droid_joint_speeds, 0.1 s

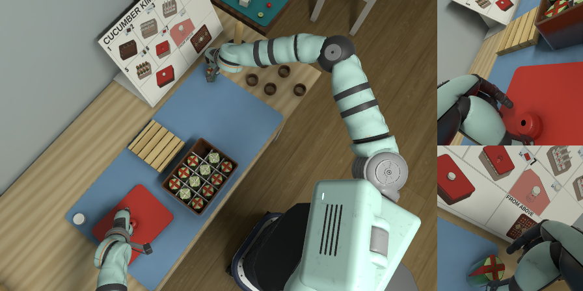R joints 112 61 -118 78 -117 52 -118, 684 -321 89, -1 1 -100, 92 -40 -1, 28, tips 13 11 105, 13 67 106, 6 36 62. L joints 93 79 -95 104 99 -34 15, 565 242 60, 0 0 -100, -77 64 0, 29, tips 13 -10 104, 12 -68 105, 5 -36 62. Torso joints 168. Base. Camera 300 165 1105, 18 -26 -95, -80 -60 1

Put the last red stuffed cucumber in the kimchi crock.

[0.00, 0.00, 0.00, 0.00, 0.00, 0.00, 0.00, 0.65, 0.000, 0.000, 0.000, 0.000, 0.000, 0.000, 0.000, 0.000, 0.000, 0.00, 0.00, 0.00, 0.00, 0.00, 0.00, 0.00, 0.63, 0.000, 0.000, 0.000, 0.000, 0.000, 0.000, 0.000, 0.000, 0.000, 0.000, 0.000, 0.000, 0.00]
